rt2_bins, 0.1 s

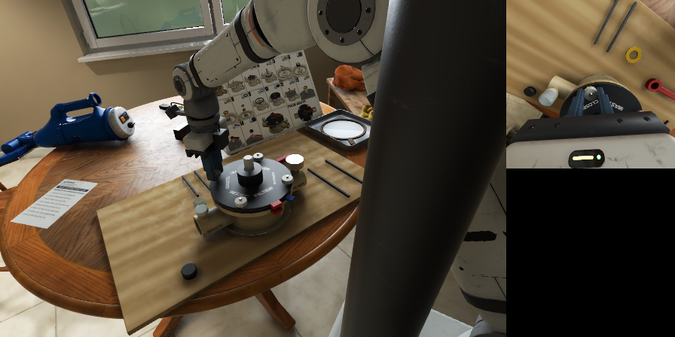R 183 575 130, 0 1 -100, 98 18 0, 24. Base. Camera -214 145 529, 64 51 -57, 56 -82 -10

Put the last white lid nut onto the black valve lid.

0 128 128 128 128 128 87 222 128 128 128
